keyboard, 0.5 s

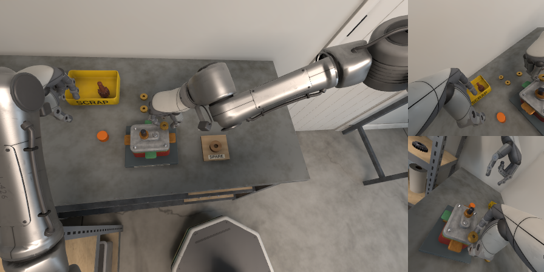R -35 554 276, 0 100 0, -99 0 11, 16, tips 15 28 134, 16 73 135, 7 47 80, -11 43 71. L -253 457 260, 10 99 1, 0 1 -100, 29, tips 13 -20 134, 16 -82 136, 7 -47 80, -11 -44 71. Base. Camera 1506, 14 91 40, 99 -15 0

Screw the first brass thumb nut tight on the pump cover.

R> a1 s2 index 0 4 0 L> s1
